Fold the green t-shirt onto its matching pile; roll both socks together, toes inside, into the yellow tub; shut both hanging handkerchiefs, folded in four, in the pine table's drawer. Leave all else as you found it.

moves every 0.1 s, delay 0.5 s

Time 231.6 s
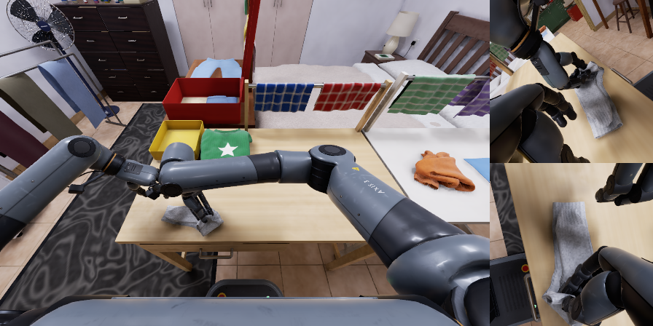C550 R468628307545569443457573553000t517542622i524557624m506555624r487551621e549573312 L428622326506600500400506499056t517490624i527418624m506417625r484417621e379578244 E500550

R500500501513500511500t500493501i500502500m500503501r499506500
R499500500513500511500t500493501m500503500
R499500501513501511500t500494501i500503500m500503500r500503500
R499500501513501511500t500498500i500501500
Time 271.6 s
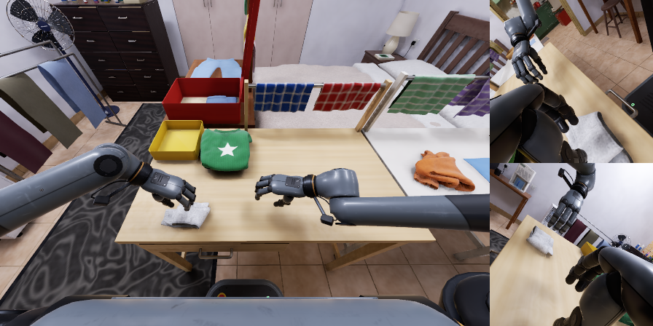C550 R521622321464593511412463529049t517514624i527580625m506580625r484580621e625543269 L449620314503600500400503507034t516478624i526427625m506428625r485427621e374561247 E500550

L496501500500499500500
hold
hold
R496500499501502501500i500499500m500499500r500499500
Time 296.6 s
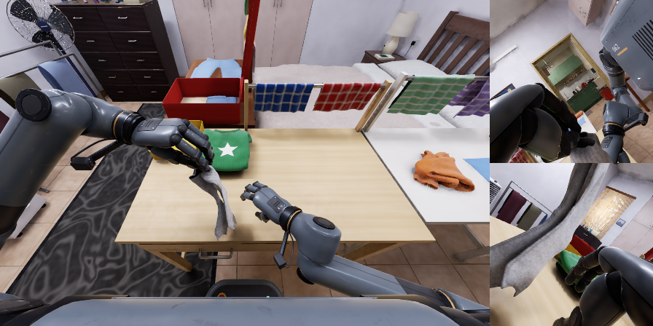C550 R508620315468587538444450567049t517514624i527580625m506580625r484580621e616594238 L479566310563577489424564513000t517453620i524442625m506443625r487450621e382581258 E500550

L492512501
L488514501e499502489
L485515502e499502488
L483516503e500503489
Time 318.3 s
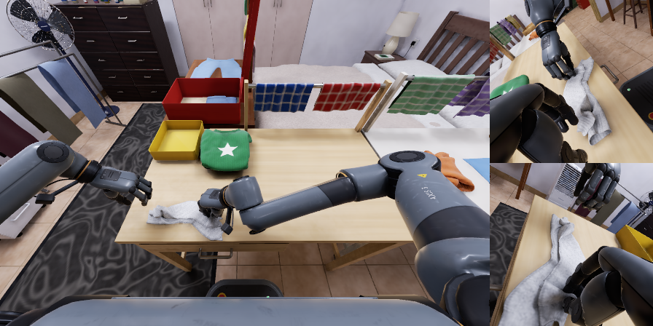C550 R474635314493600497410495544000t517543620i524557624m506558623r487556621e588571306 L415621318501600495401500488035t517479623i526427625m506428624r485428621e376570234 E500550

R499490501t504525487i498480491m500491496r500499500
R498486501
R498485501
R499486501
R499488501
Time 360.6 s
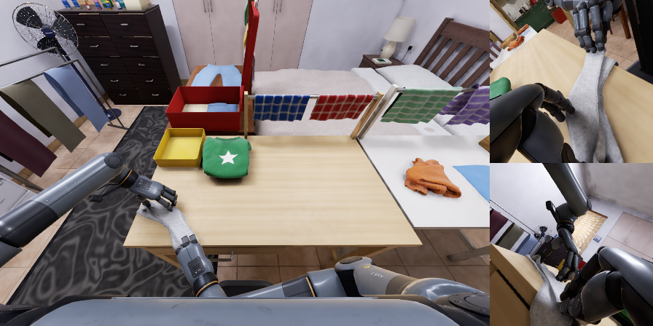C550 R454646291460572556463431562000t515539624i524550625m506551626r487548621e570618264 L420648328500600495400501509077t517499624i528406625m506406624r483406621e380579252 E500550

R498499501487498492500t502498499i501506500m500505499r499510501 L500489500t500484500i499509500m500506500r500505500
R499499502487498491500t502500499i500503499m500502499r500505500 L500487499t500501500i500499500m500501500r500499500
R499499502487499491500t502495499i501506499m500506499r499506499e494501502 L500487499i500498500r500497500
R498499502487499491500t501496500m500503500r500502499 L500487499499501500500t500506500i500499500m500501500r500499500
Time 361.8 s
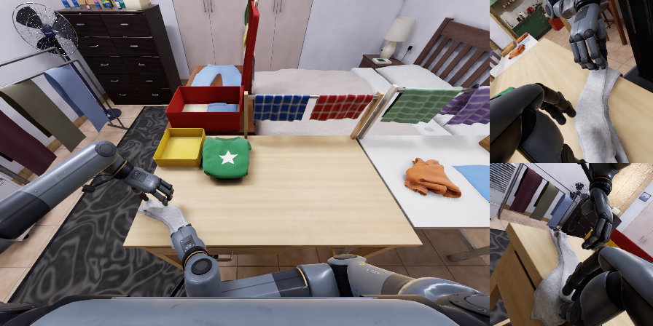C550 R453647294481596519446474580010t517534623i525560624m506560624r486560621e565619266 L420638329502600495401503515065t517494624i527412625m506413625r484413621e379576254 E500550

R502500498495499496500t500496501i500504501m500504501r500504500 L496494496500507497500t500496500i500504500m500505500r500504500
R502500498496499497500t500496500i500504500m500504500r500504500 L496496497500507497500t500496500i500505500m500505500r500505500
R502501498499499499500t500495500i500504500m500504500r500504500 L497497498500507497500t500496500i500505500m500505500
R502501497501500501500t500497500i500502500m500502500r500502500 L499498499500507497500t499500500i500502500m500501500
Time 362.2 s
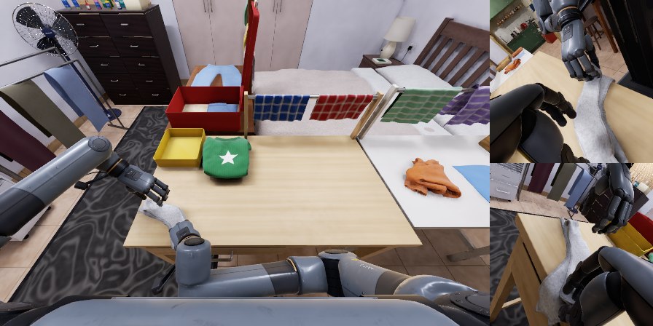C550 R452647294492600500442495582015t517531623i525563624m506563624r486563621e559618268 L418635328506600496404507526057t517489624i527415625m506417625r484418621e379575254 E500550

R502500497502500502500t500495500i500505500m500505500r500504500 Lt500490499i500506499m500503499
R502500497t500497500i500503500m500503500 Lt500498500i500503500m500501500
R502500497502500501500t500494500i501506500m500506500r499506500 Lt501492499i500505499m500503500
R502501497t500497500i500503500m500503500r500503500 Lt500503500i500499500m500499500
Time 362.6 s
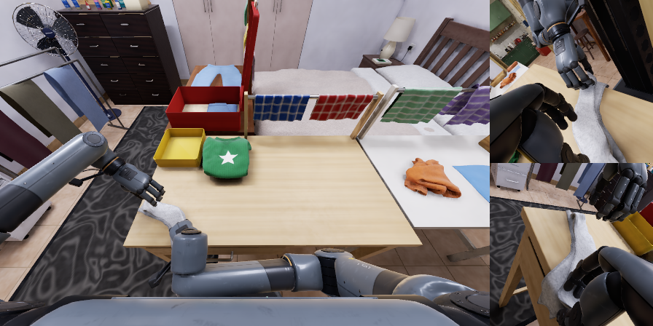C550 R453647293498600493441505581025t517526623i525568624m506568624r486568621e557618269 L416632326511599495407512536046t517484624i526421625m506423625r485423621e379575255 E500550

R502501497501500501500t500494500i501506500m500505500r500505500 L499500500m500499500
R502500497501500501500t500497500i500502500m500502500r500502500
R502500497501500501500t500494500i501505500m500506500r499506500
R502501498502500501500
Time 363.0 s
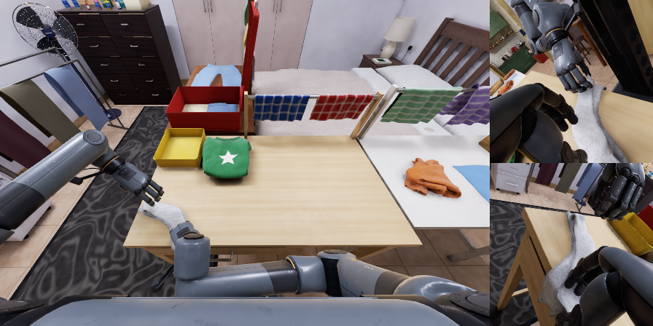C550 R454647292496600495441502581034t517521623i526572624m506572624r485573621e559618268 L416632326512599494410514541037t517479623i526426625m506425624r485425621e380575256 E500550

R502502498504500503500
R501503498507500505500i500502500
R501503498508500506500t500499500
R501503498508500506500t500499500m500501500r500501500
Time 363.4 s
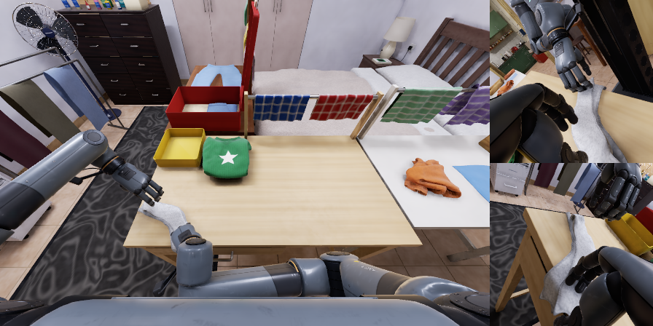C550 R455647291495600497441499581045t517516623i526577624m506577625r485577621e560618267 L416632326512599494410514540040t517481623i526425624m506425624r485425621e380575256 E500550

R501504499508500506500
R501504499507500506500t500499500i500501500m500501500r500501500
R502504499507500506500t500499500
R502504499508500507500t500497500i500503500m500502500r500502500
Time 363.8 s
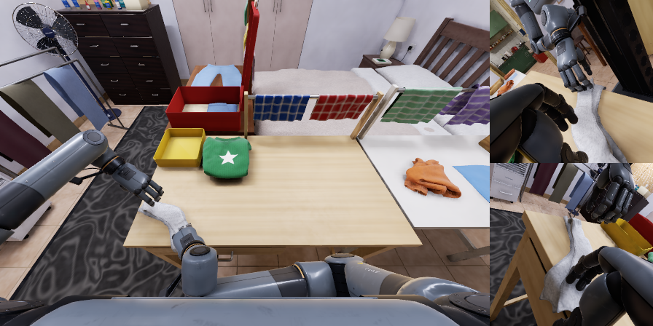C550 R455648290490599505441490580052t517512623i527581624m506582624r484582621e563619266 L416632326512599494410514540040t517481623i526425624m506425624r485425621e380575256 E500550

R502505499511500509500m500502500r500502500
R501507498513499510500t500497500m500503500r500503500e512499498
R502508498513499510500t500497500i500503500m500503500r500503500e510498499 Le499497501
R502507498512500509500m500503500
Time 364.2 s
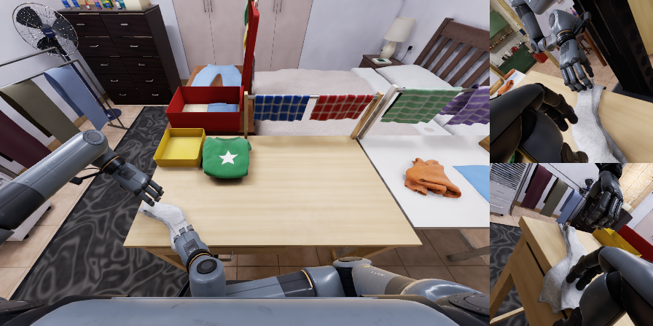C550 R455649290481597516443475578054t517511623i527582624m506582624r484583621e568619264 L416632326512599494410514540040t517481623i526425624m506425624r485425621e380575256 E500550

R501504498507500505500
R500502499
hold
hold
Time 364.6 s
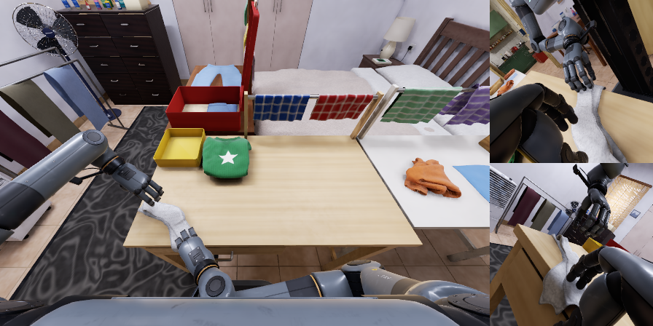C550 R456652290469589533447455572060t517509623i527585624m506585624r484585621e573618262 L416632326512599494410514540040t517481623i526425624m506425624r485425621e380575257 E500550

hold
R500497500500501501500t500499500i500501500m500501500r500501500
R499495499501502501500t500498500i500502500m500502500r500502500
R495496498501506500500
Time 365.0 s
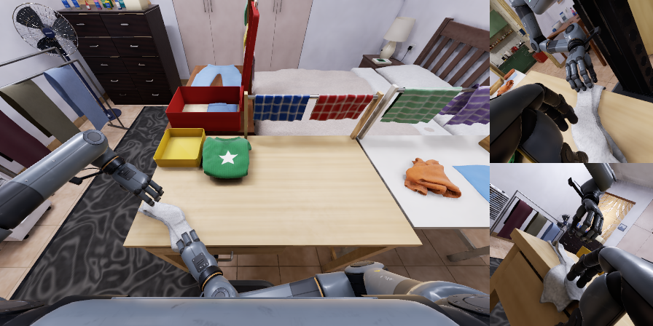C550 R456653289463584540450446567063t517507623i527587624m506587624r484587621e575618262 L416632326512599494410514540040t517481623i526425624m506425624r485425621e379575257 E500550

R491499497500510500500t500498500i500502500m500502500r500502500
R489500496500511500500
R489500496500510500500
R493503498500507500500
R498506500
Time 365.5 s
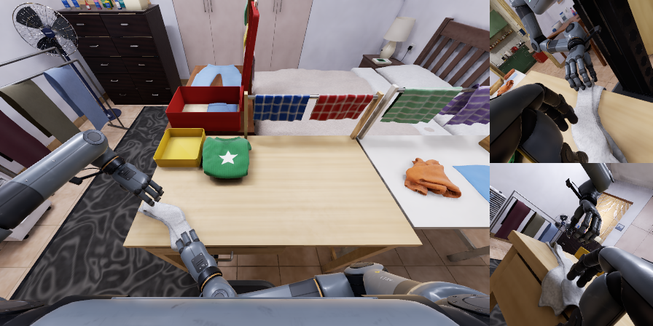C550 R456652289464583542452445568066t516506623i527588624m506588624r484588621e575618261 L416632326512599494410514540040t517481623i526425624m506425624r485425621e379575257 E500550

R501505501
R500502502
R499500504
R498500505
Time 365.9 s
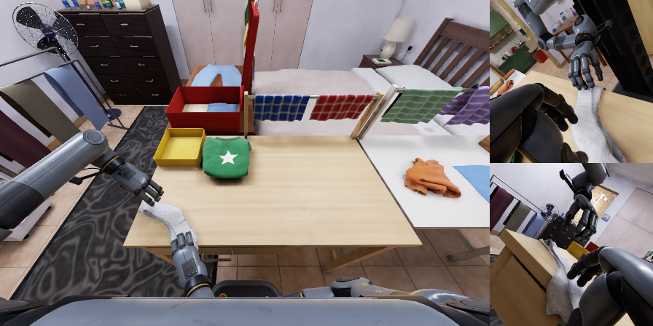C550 R451652288470583546463445575068t516505623i527590625m506590624r484589621e566622254 L416632326512599494410514540040t517481623i526425624m506425624r485425621e379575257 E500550

R499500506
R499500505
R499500504
R499500503
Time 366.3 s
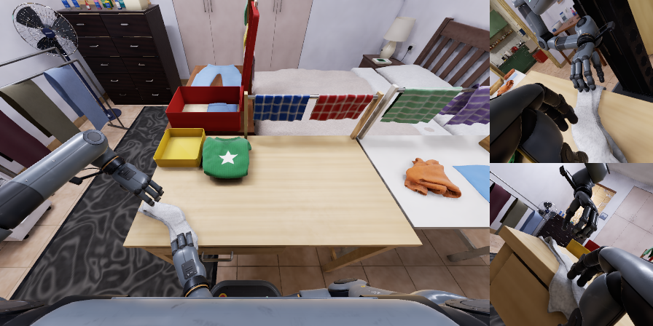C550 R451654289471583547464445575068t516504623i527590625m506590624r484589621e564622253 L416632326512599494410514540040t517481623i526425624m506425624r485425621e379575257 E500550

hold
hold
hold
L502503499501501504500t500501500i500499500m500499500r500499500
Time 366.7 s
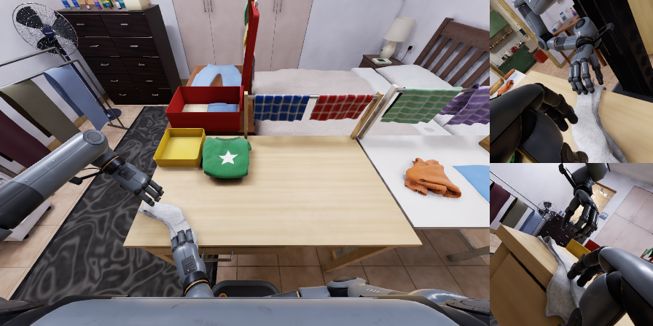C550 R451654291471583547464445575068t516504623i527590625m506590624r484589621e563622254 L416632326512599494410514540040t517481623i526425624m506425624r485425621e379575257 E500550

L503506497502502509500t500502500i500498500m500498500
L504510496502501511500
L505514495502501511500t500502500i500498500m500498500r500498500
L505516496502502511500
L504516497502502511500t500502500i500498500m500498500r500498500
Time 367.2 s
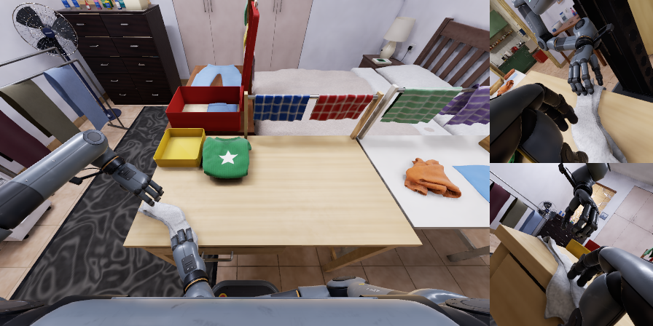C550 R451654292471583547464445575068t516504623i527590625m506590624r484589621e563622255 L416632326512599494410514540040t517481623i526425624m506425624r485425621e379575257 E500550

L504516497502501509500
L504517497503500507500t500503500i500498500m500498500r500498500
L503515498504500507500
R500500500 L502512499504500507500
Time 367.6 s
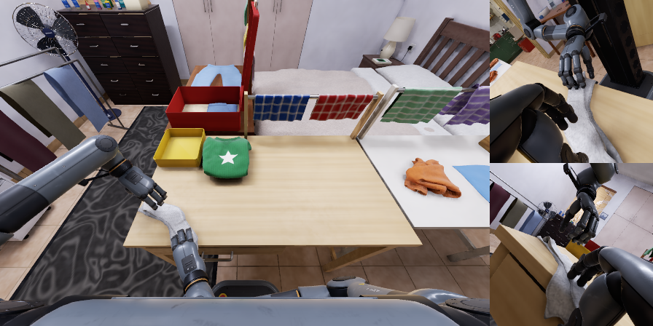C550 R451654292471583547464445575068t516504623i527590625m506590624r484589621e563622255 L417636325497600497409499542044t517483623i526423624m506423624r485423621e379574256 E500550

L501506501
L501502503
L500501505
L500500506
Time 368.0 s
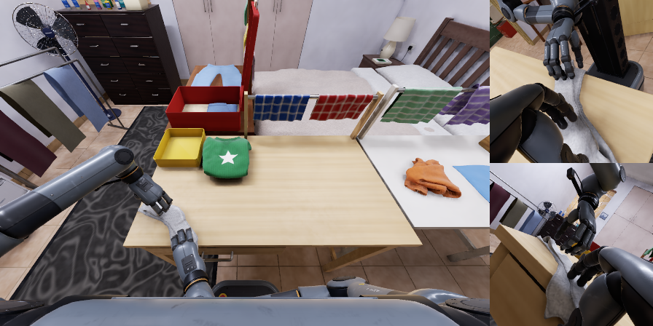C550 R451654292471583547464445575068t516504623i527590625m506590624r484589621e563622255 L418643324484599500411486544047t517485623i526421624m506421624r485422621e379575256 E500550

L499500507
L499501507
L499501506500500501500
L499500504500500500500m500499501
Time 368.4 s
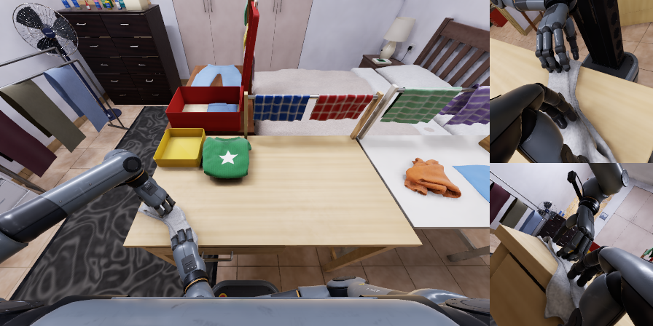C550 R451654292471583547464445575068t516504623i527590625m506590624r484589621e563622255 L419647324477597504412478543050t516487623i527420624m506420624r484420621e380576256 E500550

L499497503499500497500
L498493502497500495500
L497488501497500493500
L497485501497500492500t500499500r500502500
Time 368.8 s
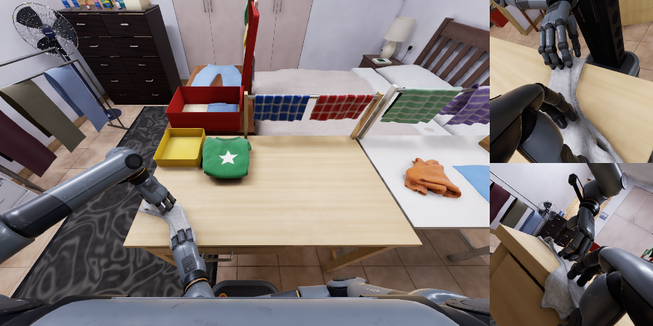C550 R451654292471583547464445575069t516504623i527590625m506590624r484589621e563622255 L419647327477597504412478543050t516487623i527420624m506420624r484420621e381577258 E500550

L497484501497500491500t501495500i500503500m500502499r500506500
L496483501497500490500t500497500i500502500m500503499r500502500
L495482501498500490500t500494500i500503500
L495483501498500490500t501486498i499508499m500505499r500501500
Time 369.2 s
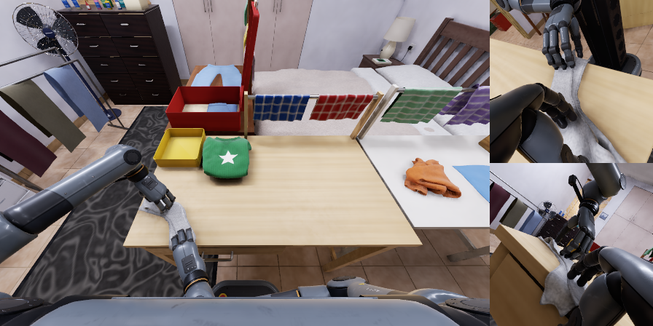C550 R451654292471583547464445575069t516504623i527590625m506590624r484589621e563622255 L418645328481598501412482543051t516487623i527420624m506419625r484420621e381578260 E500550

L496487501498500489500t500500501i500501500m500500501
L497491501498500490500t501492499i500505500m500504500
L498495500498500494500t500506501i500498501m500501501
Lm500501500
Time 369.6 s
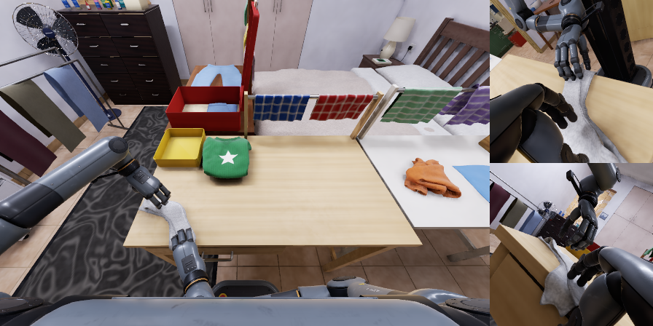C550 R451654292471583547464445575069t516504623i527590625m506590624r484589621e563622255 L417638328495600497410496544046t517484623i526422624m506421624r485424621e381576260 E500550

hold
hold
R499500500504500501500t500501500i500498500m500498500r500498500
R498501501506501503500t501506500i500496500r501494500
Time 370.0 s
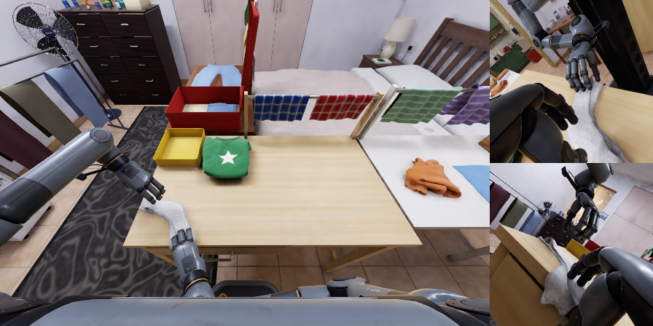C550 R451654292471583547464445575069t516504623i527590625m506590624r484589621e563622255 L416632329511599495411512544036t517477623i526426624m506424625r485425621e381576260 E500550

R497501501507501503500t500503500i500497500m500498500r500498500
R497501501507501503500t500504500i500497500m500498500r500496500
R497501501507501503500t501515499i499491500m500494500r500495500
R497501501507501503500t500505500i499495500m500495500
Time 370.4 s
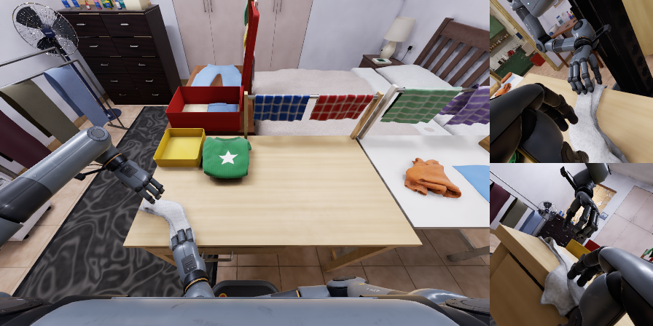C550 R451654292471583547464445575069t516504623i527590625m506590624r484589621e563622255 L416632329512599494411514544040t517481624i526425625m506425625r485425621e381576260 E500550

R497501501507501504500i500497500m500495500
R498501501506500504500t500505500i500496500r500495500
R498501501506500503500t501516498i499491499m500496499
R497500501506501502500t500502500i500497500m500496500
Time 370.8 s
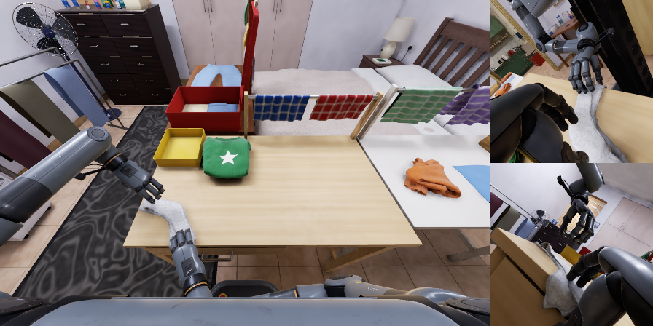C550 R449654292468577555467436570062t517508624i527586624m506588624r484586621e561622256 L416632329512599494411514544040t517482624i526425625m506425625r485425621e381576260 E500550

R498499501501501500500t500497500m500499500r500498500
R499497501495500498500t499495501i500500501m500499501r500497500 L500500500
R500495501492500497500i500501500m500501500r500497500
R500495501491500496500t500508499i500496499m500498500r500496500
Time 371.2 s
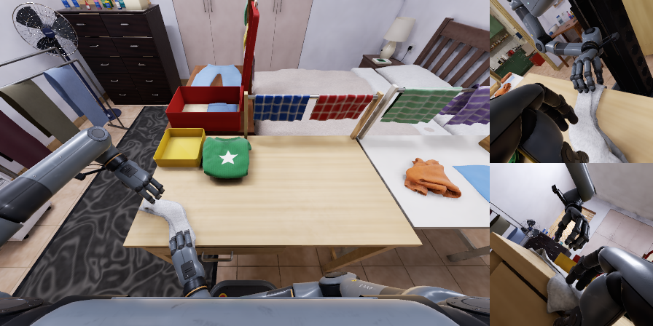C550 R448654293465569563472428563048t517516623i527580625m506582624r484580621e559622257 L416632329512599494411514544040t517482624i526425625m506425625r485425621e381576260 E500550

R500496500490500495500t500501500i500497500r500498500e502501498
R499495500490500495500t500502500i500496500m500495500r500497500
R499495501489500495500m500495500
R499495501488500495500t500502500i500497500m500495500r500497500
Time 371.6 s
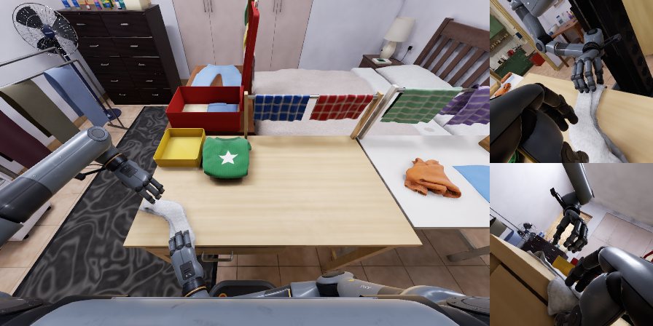C550 R447654294465568565472427562041t517520623i526576625m506579624r485576621e558622257 L416632329512599494411514544040t517482624i526425625m506425625r485425621e381576260 E500550

R499495502488500494500m500495500
R499495502488500494500t500505499i500497500m500499500r500497500
R500497501493500497500t501515497i499492499m500497499r500497500
Rt500501500i500499500m500499500r500498500
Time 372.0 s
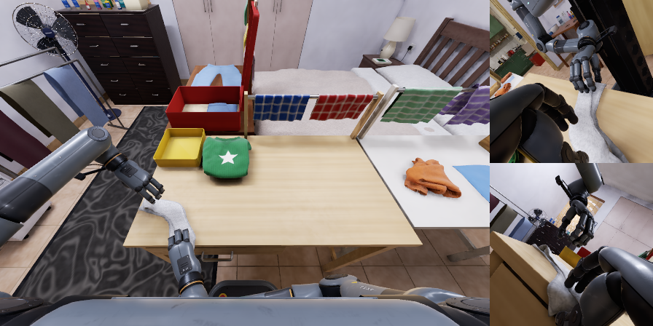C550 R447652294470579554468439572035t517522623i526572625m506576624r485572621e559622255 L416632329512599494411514544040t517482624i526425625m506425625r485425621e381576260 E500550

R500500500500500500500t500495501i500502500m500498500r500502500
Rt499491502
Rt500496501
hold
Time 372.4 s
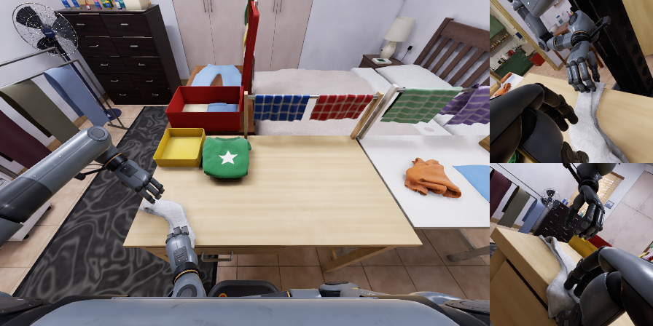C550 R447650294477590538464456582028t517525623i526569624m506571624r485569621e557622252 L416632329512599494411514544040t517482624i526425625m506425625r485425621e381576260 E500550

hold
hold
R501499499497500499500
R501497499494500497500
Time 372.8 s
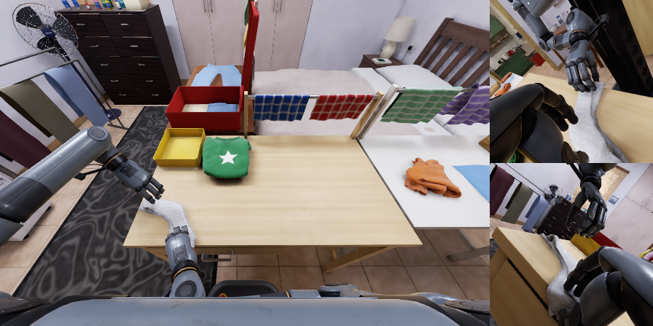C550 R447650294478590536463458583027t517525623i525568624m506569624r485569621e557622252 L416632329512599494411514544040t517482624i526425625m506425625r485425621e381576260 E500550

R501497498494500497500
R501497498494500497500t500501500
R501497498493500497500
R501497498494500497500t500503500i500499501m500498501r500497500
R501497499495500497500t500506499i500499500m500499500r500495500
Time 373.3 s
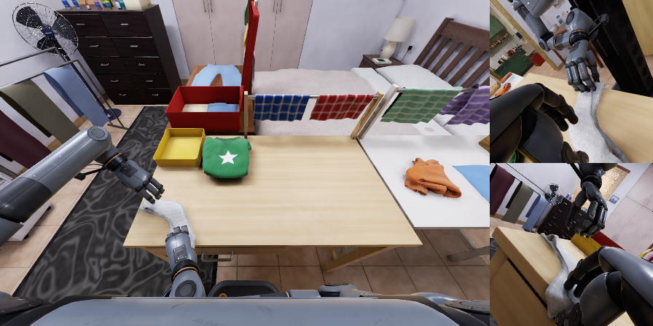C550 R447650294478591535463459583028t517524624i526569624m506569624r485570621e557623251 L416632329512599494411514544040t517482624i526425625m506425625r485425621e381576260 E500550

R501497499495500498500t501516496i499492498m500496499r500495500
R501498499495500498500t503527491i499485496m500492497r500496500e497499502
R501499499496500498500t503529488i499484495m500491497r500497500
R500498500496500498500i499488496m500492498r500497500
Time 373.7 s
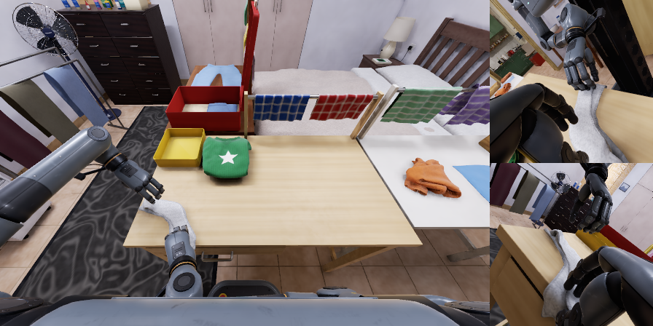C550 R448649293482595526461469587028t517524624i526569624m506569624r485570621e555623250 L416632329512599494411514544040t517482624i526425625m506425625r485425621e381576260 E500550

R500498500496500498500t502512495i499490497m500495499r500496500
Rt502507498i499492498r500496500
Rt501503499i499493498m500498500r500496500
Rt500499501i500495499r500496500
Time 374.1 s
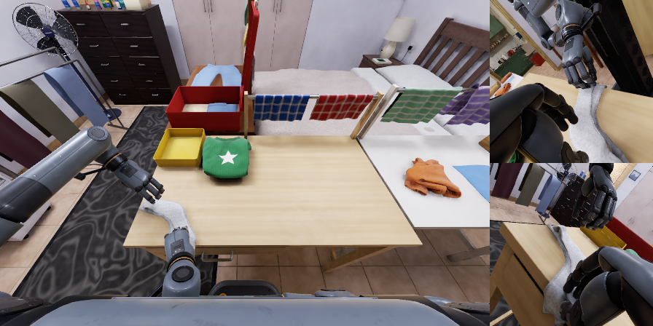C550 R448648292486597518460478589005t518541620i525560623m506564623r486564621e553623249 L416632329512599494411514544040t517482624i526425625m506425625r485425621e381576260 E500550

Rt500496503i500497500m500500501
Rt500495503i500499500m500501501
Rt500495502r500499500
Rt500495502i500501500r500498500
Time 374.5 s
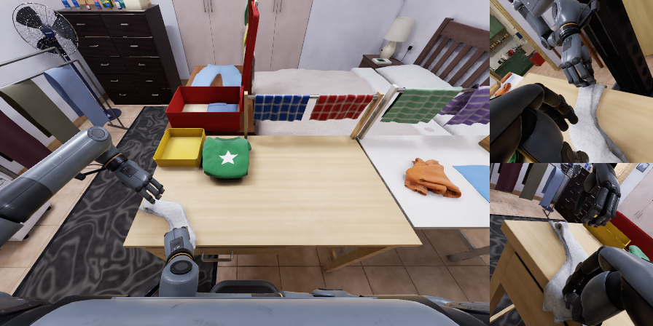C550 R449647292488598513460483590000t518550617i525558623m506558622r486560621e552623249 L416632329512599494411514544040t517482624i526425625m506425625r485425621e381576260 E500550

Rt500496502m500500501
Rt500497501i500501501
Rt500498501i500501501m500500501
hold
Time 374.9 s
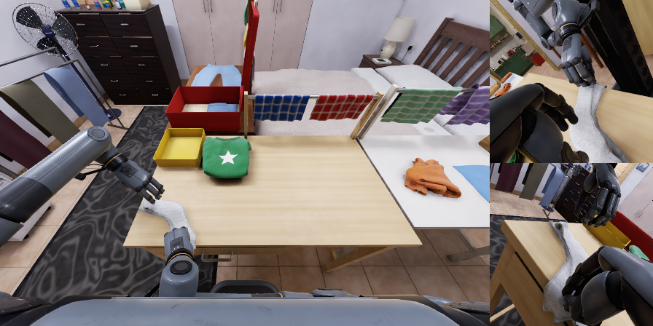C550 R449647292488598513460483590000t517545620i524557624m506558623r487556621e552623249 L416632329512599494411514544040t517482624i526425625m506425625r485425621e381576260 E500550

hold
Rr500499500
Ri500499500m500499500 Lr500499500
R502496500t500499500i500501500m500501500r500501500 L501500499500496500500t500501500i500499500m500499500
R504491501t500498500i500499500m500500499r500503500 L502500497500491501500
R506488502t500492500i500505500m500505500r499508500 L503499494501489501500t500502500i500498500m500498500r500498500
R508488503t500494500i500504500m500503500r499508500 L505499492501489501500t500501500i500499500m500499500r500499500e493490483
R511492502502496501500t500493500i501506500m500505500r499508500 L507500491500488501500t500502500i500498500m500498500r500498500
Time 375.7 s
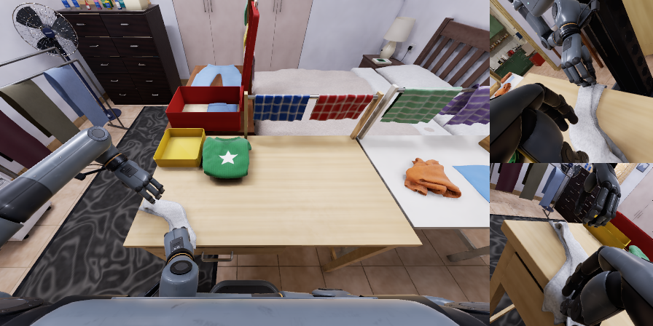C550 R449647292488598513460483590004t517538623i525559624m506559625r487554621e552623249 L416632329512599494411514544040t517482624i526425625m506425625r485425621e381576260 E500550

R516497500504491503500t500497500i500503500m500502500r500503500 L509500490499488501500t500501500i500499500m500499500r500499500
R522501499506489504500t500494500i500505500m500506500r499506500 L512502488499488502500t500502500i500498500m500498500r500498500
R528502499506488504500t500497500i500503500m500503500r500503500 L515503486499487502500t500501500i500499500m500500499r500499500
R532502499506488505500t500494500i501505500m500506500r499506500 L518504484499487502500t500502500i500498500m500498500r500498500
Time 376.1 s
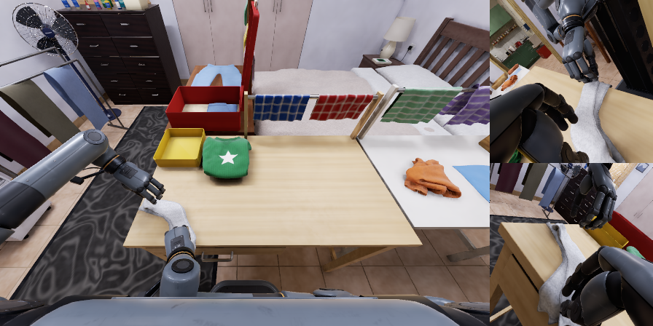C550 R450644292488598513460483590007t517536623i525559624m506560624r487557621e553623249 L417632328512599496407513534042t517483624i526424625m506424625r485424621e379575256 E500550

R534502500506488505500t500498500i500502500m500502500r500502500e556483507 L520505482499487501500t500501500i500499500m500499500r500499500
R534503500506488505500t500494500i501506500m500506500r499506500 L521505481499487501500t500502500i500498500m500498501r500498500
R533503500506488505500t500498500i500502500m500503500r500502500 L522506481499487501500t500501500i500499500m500499500r500499500
R531502500506488504500t500494500i501506500m500506500r499506500 L522506481499487502500t500502500i500498500m500498500r500498500
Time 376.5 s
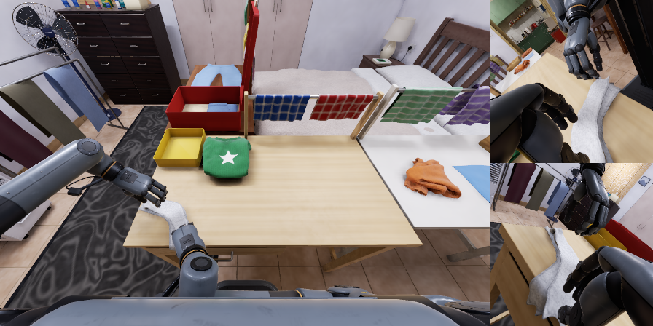C550 R457642292483597517451476584019t517529623i525565624m506565624r486565621e564622250 L421632323510599497402510516045t517484624i526422625m506422625r485422621e377570248 E500550

R527502500506488504500t500498500i500501500m500502500r500502500 L522506481499487502500t500501500i500499500m500499500r500499500
R521502500506488505500t500493500i501506500m500505500r499506500 L521506483499487502500t500502500i500498500m500498500r500498500
R514502500506488505500t500489500i501510500m500510500r499510500 L519506484499488502500t500501500i500499500m500499500r500499500e499486491
R508502500504492503500t500489500i501510500m500510500r499510500 L515505487499489501500t500502500i500498500m500498500r500498500e499487493
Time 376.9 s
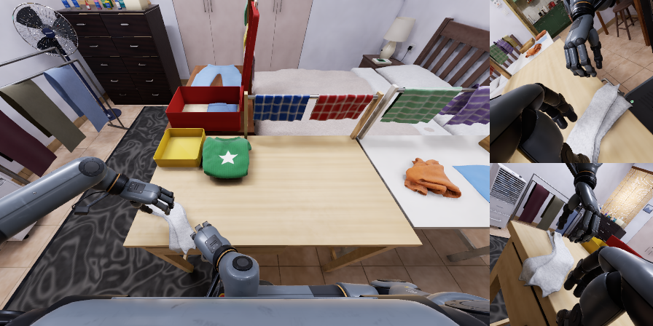C550 R471643292472593523438465570029t517524623i526570624m506570624r485570621e588616253 L429634316508600497400508496049t517486624i526421625m506420625r484420621e375565239 E500550

R503501500502497501500 L512503491500491500500m500499500e501499490
L510502493500493500500e510536473
L506501495500494501500e521562462
Le525556469
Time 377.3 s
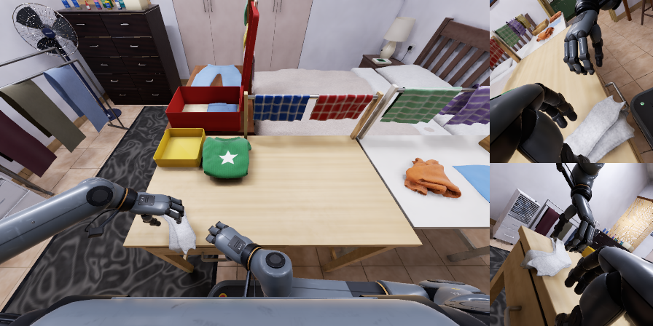C550 R482643292462589525429454554039t517519623i526575625m506575624r485575621e605605251 L439637308505600496403504476052t517487624i527419625m506419625r484419621e375560232 E500550

L500500500e522541482
Le519531489
Le519528491
Le520526492
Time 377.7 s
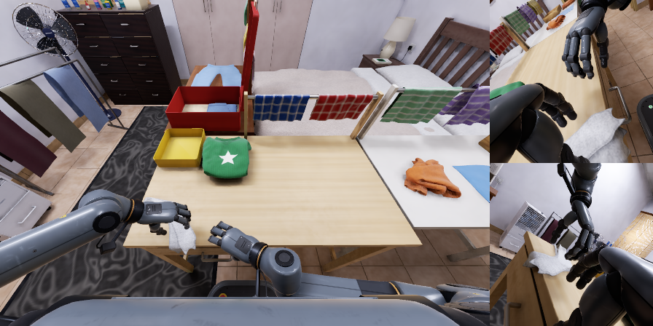C550 R484644292458587526427450546059t517509623i527585625m506585624r484585621e608602249 L444639303504600496407503462055t517489624i527417625m506417625r484417621e376563225 E500550

Le521526493
Le522525494
Le523524496
Le524523497
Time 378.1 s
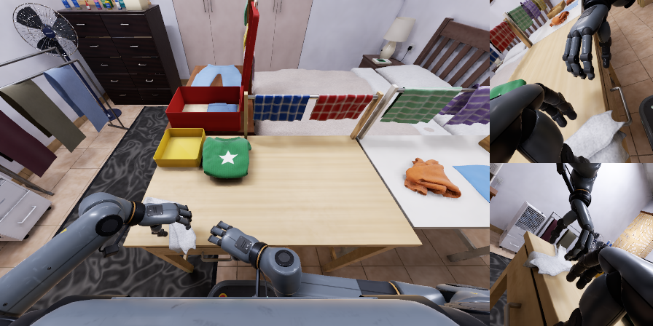C550 R484644292458587526427450546060t517508623i527585624m506585624r484585621e608602249 L445639302504600496409502459055t517489624i527417625m506417625r484417621e386583215 E500550

L500499501e526522498
Le527521499
Le527520500
Le527519501
